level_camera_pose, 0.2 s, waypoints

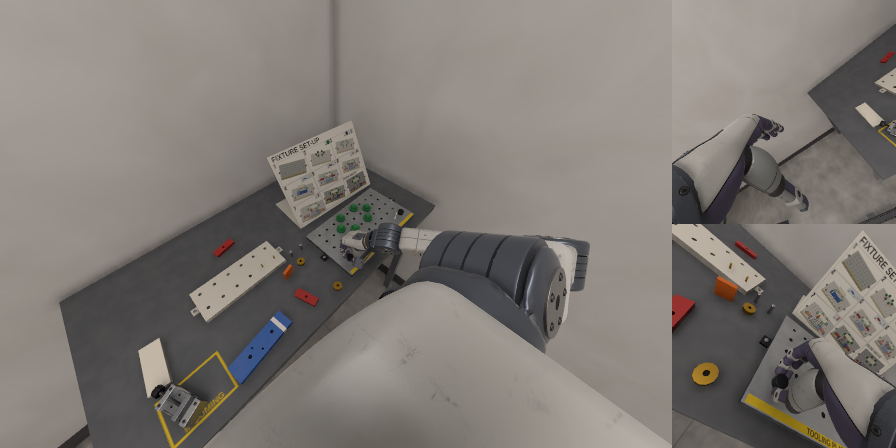R 50 677 418, -3 100 1, -72 -3 70, 17, tips 16 30 124, 24 62 125, 6 62 125, -10 43 56, -22 42 51. L -561 237 -238, 0 100 0, 71 0 -71, 96, tips 15 12 123, 21 -106 124, 4 -106 125, -13 -107 122, -28 -104 102. Base. Head -45 50. Camera 721, 0 77 64, 100 0 0
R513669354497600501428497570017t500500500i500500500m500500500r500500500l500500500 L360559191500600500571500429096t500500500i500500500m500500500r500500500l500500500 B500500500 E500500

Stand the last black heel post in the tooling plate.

R513671354497600501428497570002t500511497i499496499m500494497 E501500
